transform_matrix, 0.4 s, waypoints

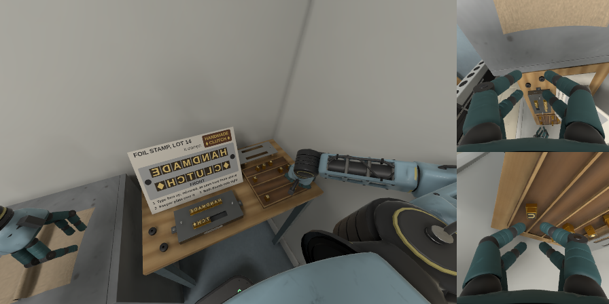R 312 -477 919, 19 -43 -88, 91 41 0, 21, tips 18 -18 131, 19 18 131, -19 18 130, -19 -18 131. L 420 263 1019, -8 -28 -96, 96 -27 0, 33, tips 19 25 131, 19 -24 131, -19 -24 131, -19 24 131. Base. Head -28 45. Camera 124 -39 1454, 62 -34 -71, -48 -88 0
right matrix: -0.360 0.914 0.188 0.312 0.807 0.407 -0.427 -0.477 -0.467 -0.002 -0.884 0.919; gripper: 0.021; thumb: 0.018 -0.018 0.131; index: 0.019 0.018 0.131; middle: -0.019 0.018 0.130; ring: -0.019 -0.018 0.131
left matrix: 0.262 0.962 -0.081 0.420 0.920 -0.274 -0.280 0.263 -0.292 -0.001 -0.956 1.019; gripper: 0.033; thumb: 0.019 0.025 0.131; index: 0.019 -0.024 0.131; middle: -0.019 -0.024 0.131; ring: -0.019 0.024 0.131
base: 0.000 0.000 0.000
head: -0.497 0.785

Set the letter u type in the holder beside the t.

right matrix: -0.354 0.917 0.184 0.309 0.811 0.399 -0.429 -0.479 -0.467 -0.003 -0.885 0.896; gripper: 0.011; thumb: 0.018 -0.014 0.131; index: 0.019 0.013 0.131; middle: -0.019 0.015 0.131; ring: -0.019 -0.014 0.131
left matrix: 0.262 0.962 -0.081 0.421 0.920 -0.274 -0.282 0.263 -0.293 -0.001 -0.956 1.019; thumb: 0.019 0.024 0.131
